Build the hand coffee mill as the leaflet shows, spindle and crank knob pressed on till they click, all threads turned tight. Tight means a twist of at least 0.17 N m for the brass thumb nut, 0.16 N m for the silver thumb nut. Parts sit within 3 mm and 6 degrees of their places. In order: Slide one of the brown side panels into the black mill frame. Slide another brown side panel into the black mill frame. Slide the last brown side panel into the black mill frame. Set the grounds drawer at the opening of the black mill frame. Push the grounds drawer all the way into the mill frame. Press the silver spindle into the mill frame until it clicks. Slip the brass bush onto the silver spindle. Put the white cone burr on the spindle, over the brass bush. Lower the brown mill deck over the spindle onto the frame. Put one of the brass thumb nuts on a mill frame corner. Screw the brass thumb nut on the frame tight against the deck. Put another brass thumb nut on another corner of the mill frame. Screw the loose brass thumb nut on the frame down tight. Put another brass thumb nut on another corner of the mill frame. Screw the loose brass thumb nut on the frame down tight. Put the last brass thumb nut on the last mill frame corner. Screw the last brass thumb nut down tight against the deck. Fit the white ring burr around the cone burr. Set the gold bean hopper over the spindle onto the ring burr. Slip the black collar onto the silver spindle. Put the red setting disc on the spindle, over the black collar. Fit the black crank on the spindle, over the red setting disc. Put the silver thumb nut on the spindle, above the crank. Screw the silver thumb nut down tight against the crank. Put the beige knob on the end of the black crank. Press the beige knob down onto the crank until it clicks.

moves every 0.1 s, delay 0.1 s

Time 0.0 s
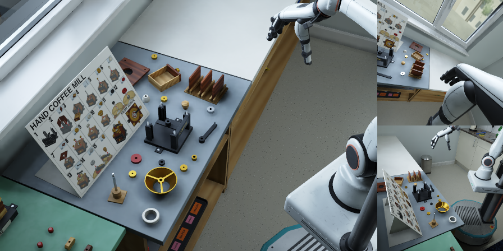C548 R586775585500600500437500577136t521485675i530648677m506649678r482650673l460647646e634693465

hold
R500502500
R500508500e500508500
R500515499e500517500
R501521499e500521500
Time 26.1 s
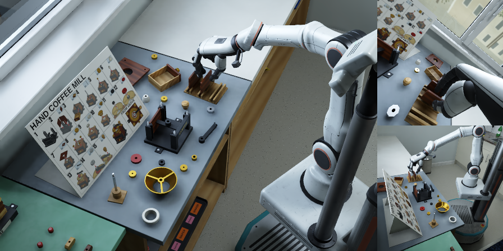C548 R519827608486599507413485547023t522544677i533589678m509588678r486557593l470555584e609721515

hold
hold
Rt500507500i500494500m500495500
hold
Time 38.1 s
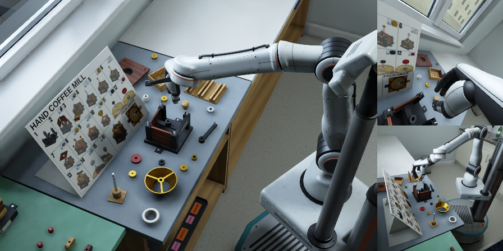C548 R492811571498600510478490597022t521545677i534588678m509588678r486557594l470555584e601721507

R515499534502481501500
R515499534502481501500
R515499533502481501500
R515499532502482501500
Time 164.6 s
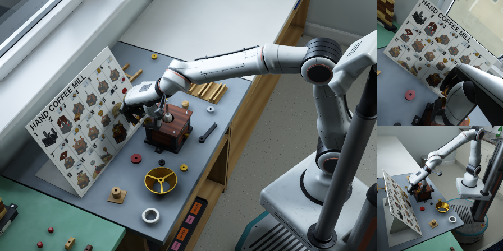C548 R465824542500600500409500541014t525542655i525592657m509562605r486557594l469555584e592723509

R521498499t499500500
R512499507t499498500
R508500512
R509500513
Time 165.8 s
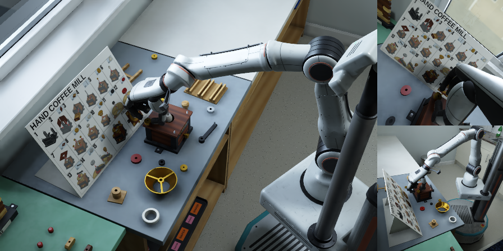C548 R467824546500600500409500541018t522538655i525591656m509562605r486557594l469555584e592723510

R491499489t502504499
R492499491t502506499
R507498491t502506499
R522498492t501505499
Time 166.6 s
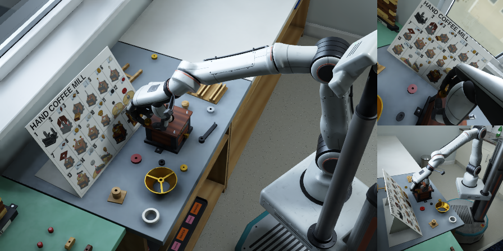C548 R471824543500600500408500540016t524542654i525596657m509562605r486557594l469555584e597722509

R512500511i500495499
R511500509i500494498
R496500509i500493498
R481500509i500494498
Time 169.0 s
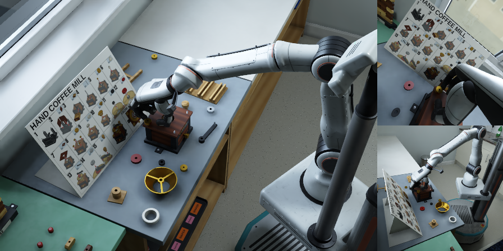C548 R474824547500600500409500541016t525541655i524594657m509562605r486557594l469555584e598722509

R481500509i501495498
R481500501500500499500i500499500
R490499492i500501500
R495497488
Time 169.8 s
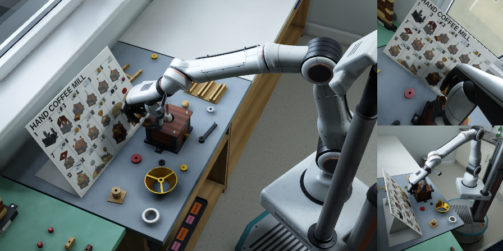C548 R464824543501600500409501541016t526540655i525592656m509562605r486557594l469555584e590724510

R521499492
R521498499t499500500
R513499507t498498501
R508500512
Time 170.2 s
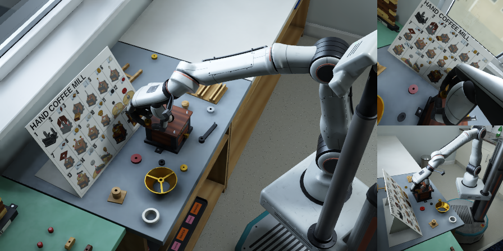C548 R470824542500600500409500540015t525542654i525595657m509562605r486557594l469555584e596722508

R508500514
R503500514i500496499
R497500511500500500500i500494499
R493500500506497498500
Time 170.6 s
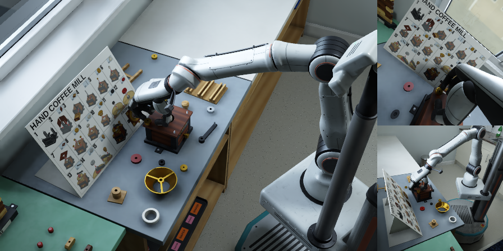C548 R471824547501600500408501540015t524541655i525592656m509562605r486557594l469555584e595722510

R494499491512493495500i499500500
R497498491514491495500i500501500
R500498496515491495500
R501499499515491496500
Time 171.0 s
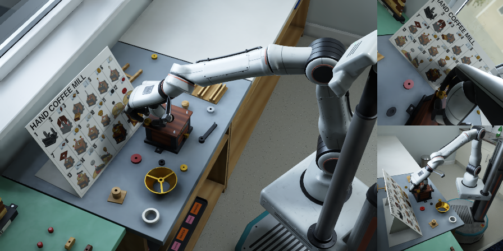C548 R469824546507598520404501529015t524541655i525592656m509562605r486557594l469555584e593723508

R500499498513491497500
R501499499508495498500
R501499500
hold
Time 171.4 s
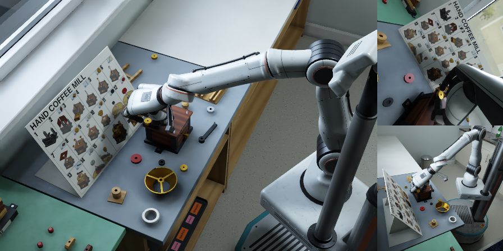C548 R469824546508594533402501521015t524541655i525592656m509562605r486557594l469555584e592723507

Rt500503500i500497500
Rt500505500i500495500
hold
Rt500503500i501495500
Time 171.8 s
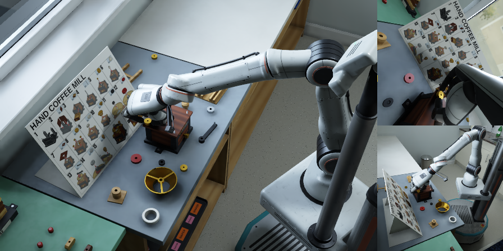C548 R469824546508594533402501521009t524545655i525588657m509562605r486557594l469555584e592723507

Rt500498500i500499500
Rt501506496i502492496m500500498r500500498l501500499
Rt502516492i503484491m500499495r500500496l501501496
Rt503523489i504478488r500500496
R501498500500501500500m500500495r500500496l501501496
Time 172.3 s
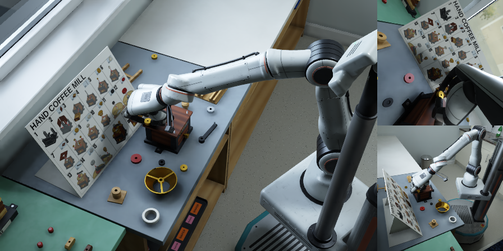C548 R469824546508594533402501521006t525547653i525586656m509561601r486557590l470556581e592723507

R501498500500507500500t502522490i504478488m500500495r500500496l501501497
R501498500500514500500m500500496r500500496l501501497
R501499498500518500500t502522490m500500496r500501496l500501497
R501499499501519499500t504524489i492482491m500500496r500501496l500501497
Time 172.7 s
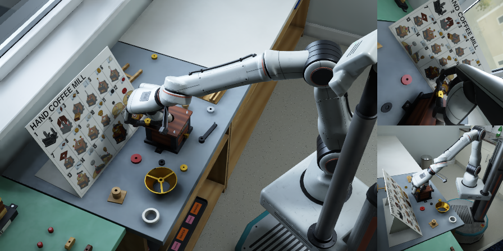C548 R469824546513594531408500538000t521549653i538578653m509561595r486557585l470558577e589724506

R501499501501518499500t508523489m500500496r499501496l500501497
R501499502500518500500t509521490m500501497r499501496l500501497
R503499506500519500500t510519491i499484491m500501497
R504498507501520499500t505513494i500487493m500502498r500502498l500501498
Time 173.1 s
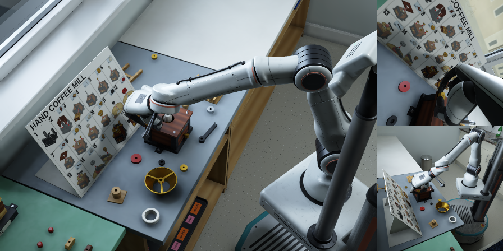C548 R469824544520595525421500561000t521550654i529580656m509562590r486558581l469559573e582726505

R505498507501520498500t505509495i499492495m500502498
R506498507502519499500t504506497i498496497r500502499
R507498507502513499500t504504498i497498499r499502499
Rt502501499i498500499
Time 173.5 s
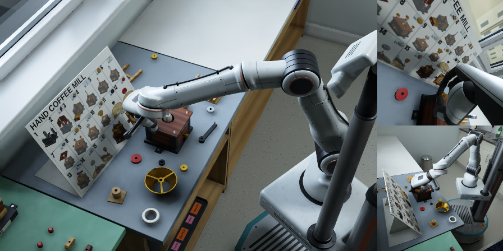C548 R468824543525595520436501577000t524551653i528579655m509564588r486561579l469560572e576729504

Rt500502500i498498500m500500501l500499501
R510497508502503498500i498501501m500499503r500499502l501499502
Rt500501500i498500501m500499504r500499503l501499503
Rm500499504r500499504l501499503
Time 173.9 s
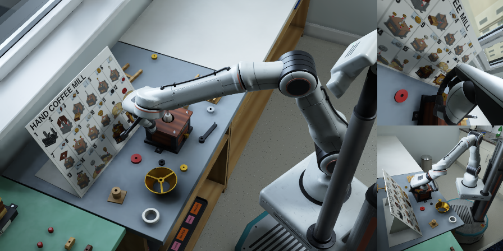C548 R468824543526595520437501578000t525552653i528579655m509563591r486560581l469559574e575730504

Rm500499505r500499504l501498504
R502498500500500500500t500500501m500499505r500498504l501498504
Rm500499504r500499503l501499503
Ri499502501m500500503r500499502l501500502
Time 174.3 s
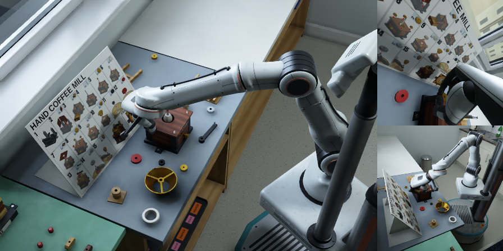C548 R467825543525595519437501577000t525552654i527579655m509562597r486558586l469556578e575730505

Rr500500502
R501499500500500500500 B500500500
Rr500500501
hold
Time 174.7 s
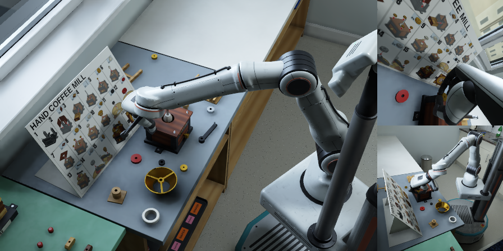C548 R467825543525595519437501577000t525552654i527579655m509562599r486558588l470557580e575730505

Rl500500501
R501499500500500500500
Rm500500501
Rl501500500
hold
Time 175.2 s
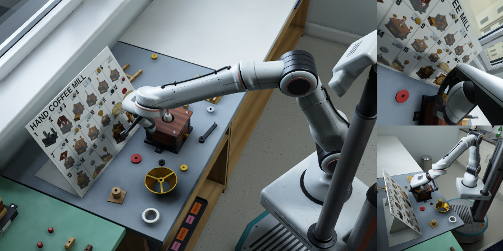C548 R467825543525595518437501577000t525552654i526579655m509562600r486558589l470557580e575730505

hold
Rt500499500i499503501
Rt500495500i499507501m500500503r500499502l500499502
Rt500491500i498512501r500500503l500499503
Rt500491500i498512502m499500503r500500503l501499503
Ri498513503m499500503r500500503l501500502
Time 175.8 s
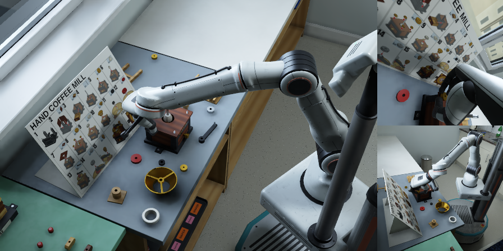C548 R467825542524595519437501577010t525544654i525588655m509562603r486558591l470555583e575730504

hold
Ri500501500m500500502l500500501
Ri500499500r500499501
hold
Ri500499500
R504498503502497499500
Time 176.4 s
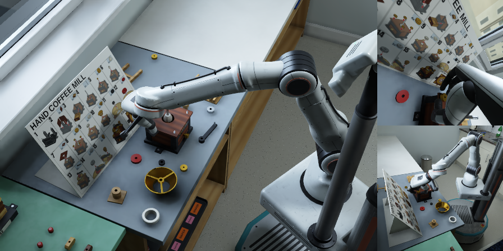C548 R467825543525595519437501577015t525541654i525593657m509562605r486557594l470555585e575730505

R510497508503490498500
R510496507502484499500
R506497503500482500500
R502498501500482500500
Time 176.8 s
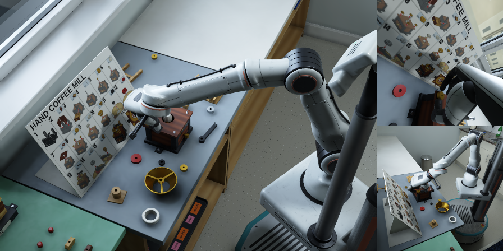C548 R470824545523594526424501565015t525541654i525593657m509562605r486557594l470555585e582727505

R501499500500483501500
R501499500500482501500
R502499500500482501500
R501499500499482500500
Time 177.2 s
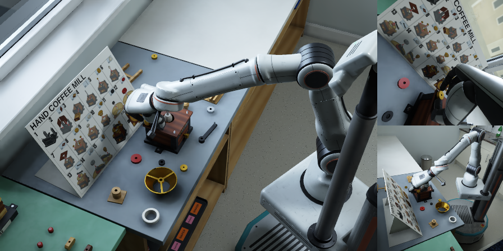C548 R469824546515594532409501542015t525541654i525593657m509562605r486557594l470555585e589724506

R501499500499482500500
R501499501499487501500
hold
hold
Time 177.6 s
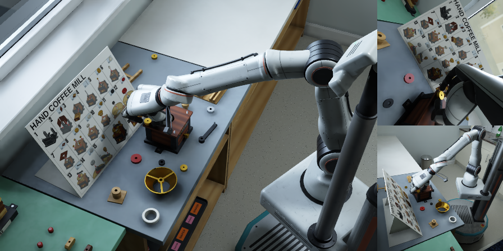C548 R469824546508594534402501521015t525541654i525593657m509562605r486557594l470555585e592723507

R501499500i500499500
R501499500500500500500t500506500i501494500
Ri501493500
Rt500506498i500494497m500500498r500501498l501501499
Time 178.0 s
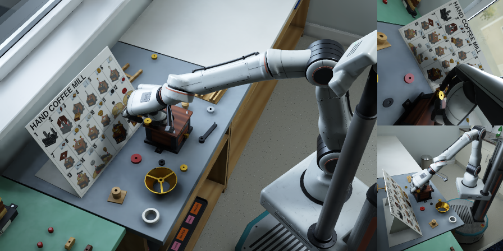C548 R469824546508594533402501521010t525544655i525589657m509562605r486557594l470555585e592723507

Rt501512494i502488493m500500495r500500496l501501496
Rt502520490i503481489r500500496
R501498500t503521490i504481490m500500495r500500496l501500496
R501498500500505500500t503522490i504480490m500500496r500500496l501501496
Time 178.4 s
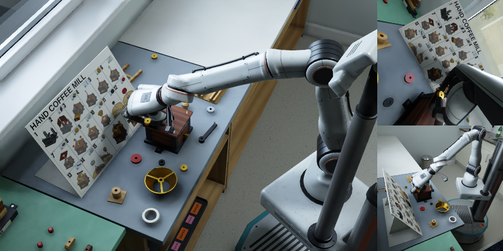C548 R469824546508594533402501521006t524547654i525586655m509562601r486557590l470556581e592723507

R501498500500512500500t503523490m500500496r500500496
R501499500500517501500t503520490i503482491m500500496r500501496l500501497
R501498500500518501500t504522489i503480490m500500496r500501496l500501497
R501498500500518500500m500500496r499501496l500501497
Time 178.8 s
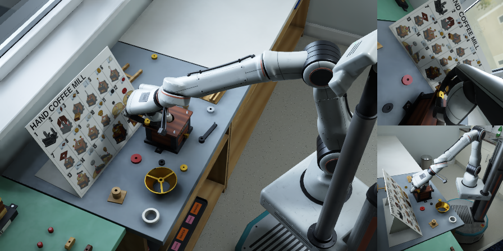C548 R469824546514594531408500539005t523548654i527586655m509562595r486558585l470557576e588724506

R501499500501518500500m500500496r499501496l500501497
R502499500501513500500t505520490i503482491m500501497
R502498500500506500500t504516492i502486494m500501497r500501497l500501498
Rt504512494i501490496m500501497r500502497l500501498
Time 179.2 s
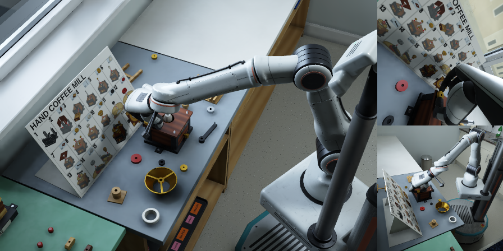C548 R469824546520594527419500559005t523548654i526586655m509563590r486558581l469559573e583726505

Rt504513494i501488495m500502498r500502498
Rt504516492i502485493r499502499
R502499500500505500500t504519490i503483491m500500501r499502500l500500501
R502499500500512500500t505521489i504481490
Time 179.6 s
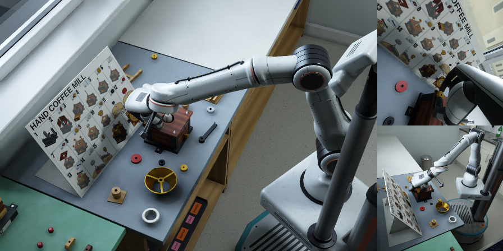C548 R469824546520594527420500560006t523548654i525586656m509565588r486560578l469560571e583726505

R502499500500512500500t505522488i504480489
hold
hold
R502499500500502499500i504480490
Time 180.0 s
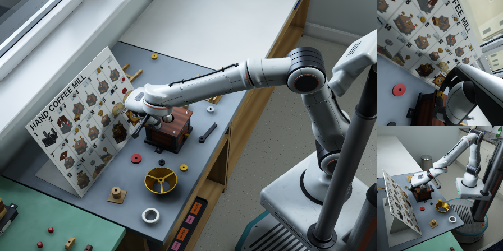C548 R470824546524594524428500569006t523548654i525586656m509564589r485561579l468560572e580728505

R502499500500508500500
R502499500500513500500
R502499499500510500500
Rt504520490i502482491
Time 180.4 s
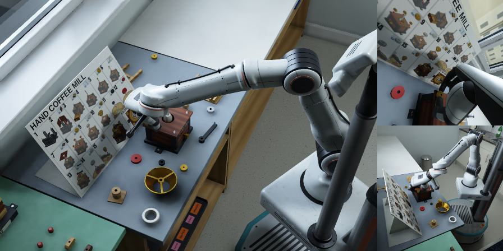C548 R470824546527594521437500578006t524548654i526586656m509564589r485561579l468560572e576730505

R502499499500501500500t505522488i503480490
hold
R502499500500502500500
R502499500500508500500
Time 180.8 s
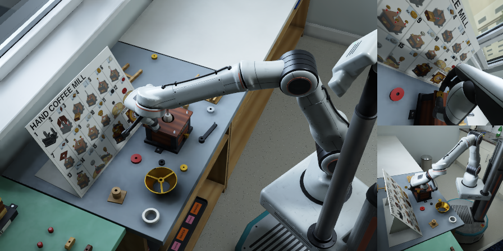C548 R470824545527594521439500579006t524548654i526586656m509564589r485561579l468560572e575730505

R502499499500513500500
R502499499500510500500
hold
hold
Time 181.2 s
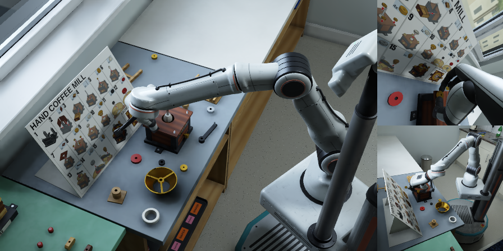C548 R470824545530594517450500587006t524548654i527586656m509564589r485561579l468560572e571732504

R502499499499508500500
R502499499499514500500
R502499499499510499500
R502500499500504499500
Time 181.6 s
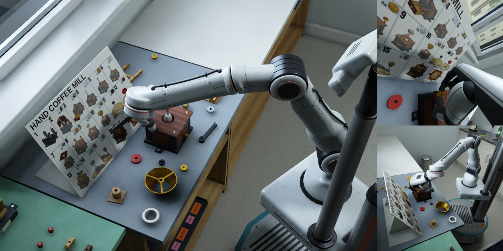C548 R470824545531594513461500592006t524548654i527586656m509564589r485561579l468560572e567735505

hold
hold
R501499500500500500500
hold
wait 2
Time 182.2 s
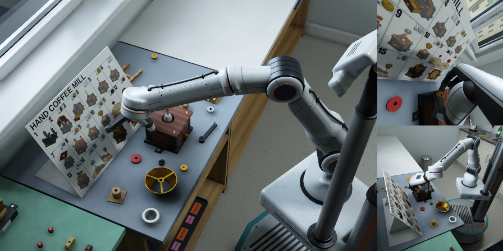C548 R470824545532594514462500592006t524548654i527586656m509564589r485561579l468560572e567735504

R502499500t504514493i501488494
R503499500499501500500t501502499i500498499
Rt500499500i500501500
Rt500498500i500501500
Rt500498500i500501500
R502499500t500498500i500502500
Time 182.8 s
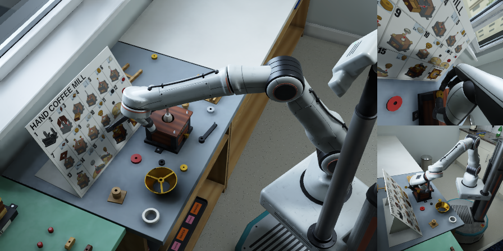C548 R470824545532594513462501593009t524546654i526588656m509564589r485561579l468560572e567735505

Rt500493500i499507500m500499505r500498503l501498503
Rt500492500i498510500m500499508r500498505
Ri498506500m500499508r500497510l501497507
Ri499501500m500500509l501499504
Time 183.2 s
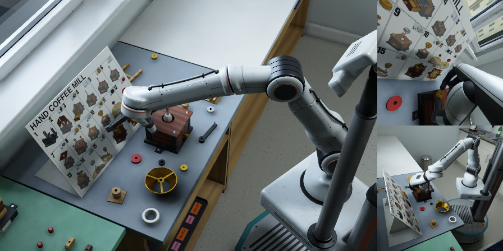C548 R471824545532594513462501593021t523538654i524598656m509562596r485559585l469557576e567735505

Rm500500508r500500505l502497505
Rm500500506r500500503l501498504
Rr500500503
Rr500500503l500500502
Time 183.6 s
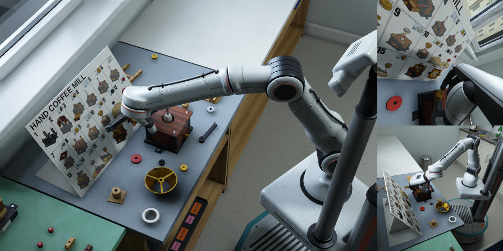C548 R471824545532594513462501593021t523537654i524596656m509562605r486558592l469554582e567735505

Rr500499502l501501502
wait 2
R501492500l500500501
R501485501
R501480506500500501500
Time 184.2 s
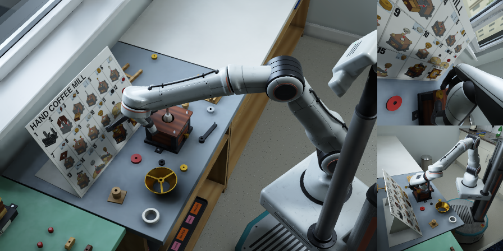C548 R470822545532594513462500593021t523537654i524596656m509562605r486557594l470555584e567734505

R500480513499499502500
R497483525498497504500t501503500i500498500r500500499l501500499
R495487538498496506500t501501500i500499500r500501500l501500500
R496491546497495508500t500503500i500498500m500500499r500500499l500500499
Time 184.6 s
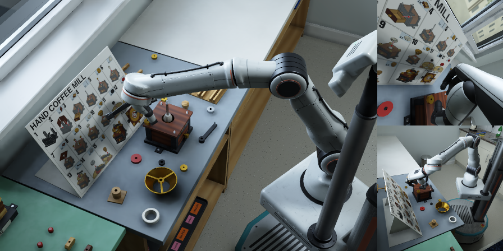C548 R469814553528595512460501592019t524538654i524595656m509562605r486557593l470555584e570733508

R498493550496494509500t500499500i500500501m500500501r500500501l500500501
R504500551496494509500
R512508549496493510500
R520517544496493510500
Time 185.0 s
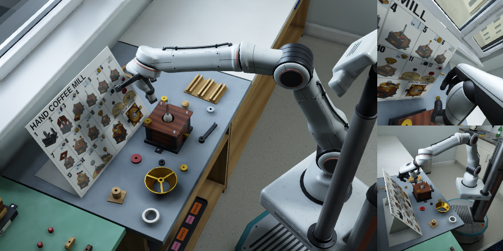C548 R468814575517598507452502587020t524538654i524595657m509562606r486557594l470555585e577730516

R526523538497494510500
R528527533497495509500
R527526529497496507500
R519522520498497505500
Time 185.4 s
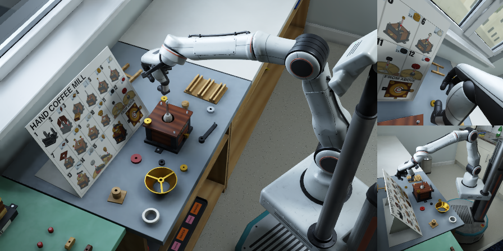C548 R477825591504600502444501583020t524538654i524595657m509562606r486557594l470555585e585727520

R510516510499499503500
R505510503
R502505500
R501501500
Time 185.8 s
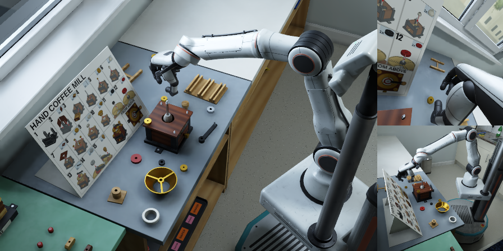C548 R480831595500600500442501582020t524538654i524595657m509562606r486557594l470555585e586727522

hold
hold
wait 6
R502499499
hold
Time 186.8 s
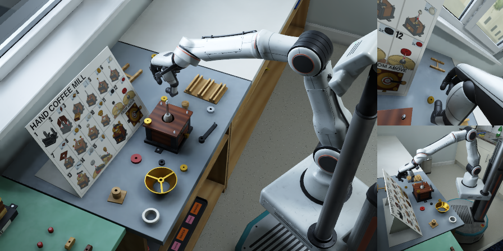C548 R480831595500600500442500582020t524538654i524595657m509562606r486557594l470555585e586727522

hold
hold
R501504499500499501500
R500511499
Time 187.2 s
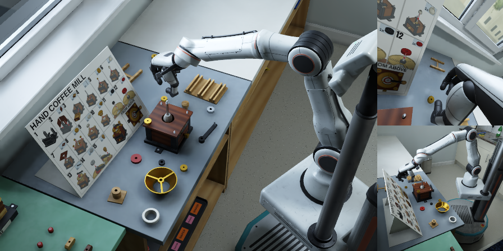C548 R480832595500600500442500581020t524538654i524595657m509562606r486557594l470555585e586727522

R499521499
R499526498500499500500
R500526498
R501520499
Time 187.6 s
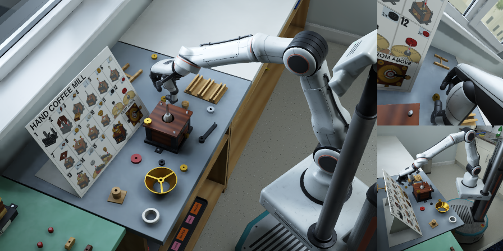C548 R480843594500600500441500581020t524538654i524595657m509562606r486557594l470555585e582729524

R501514500
R501508500
R501503500
hold
